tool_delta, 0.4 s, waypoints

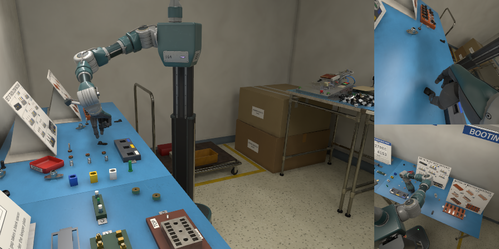R -402 438 1229, 0 100 0, 11 0 99, 19, tips 15 23 124, 15 71 126, 6 43 74, -10 40 66, -21 39 60. Base. Camera 1389, 0 30 95, 100 -1 0

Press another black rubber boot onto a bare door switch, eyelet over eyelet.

R500500508500500502499t500500500i500499500m500500499r500500500l500500500 B500500500
